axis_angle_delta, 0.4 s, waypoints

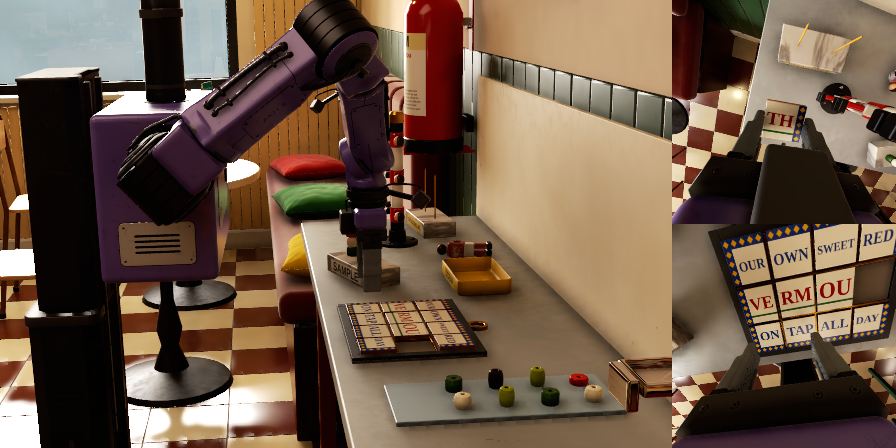R 363 24 837, 0 0 -100, 4 -100 0, 72. L 415 684 942, 21 3 -98, 13 -99 0, 54. Base. Camera 230 -1532 1296, 5 97 -23, 100 -6 -2

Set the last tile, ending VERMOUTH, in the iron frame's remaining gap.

right position: 1.0 -5.5 1.9; rotation: -0.90 0.44 -0.07 0.2
left position: -5.8 -11.0 2.1; rotation: -0.08 0.57 -0.81 0.9; gripper: 4.9
base: 0.0 0.0 0.0
